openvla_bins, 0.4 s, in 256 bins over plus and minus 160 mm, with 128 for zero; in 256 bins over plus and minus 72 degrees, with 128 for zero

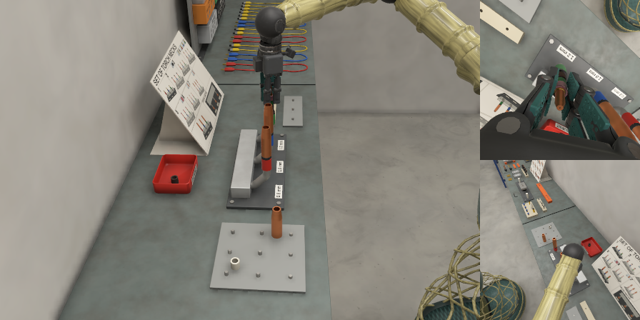R 93 -193 1465, 4 82 57, 23 55 -80, 16. Base. Camera 879, -5 -82 -58

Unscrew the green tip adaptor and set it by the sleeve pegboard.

129 129 128 130 168 156 62 128 128 128
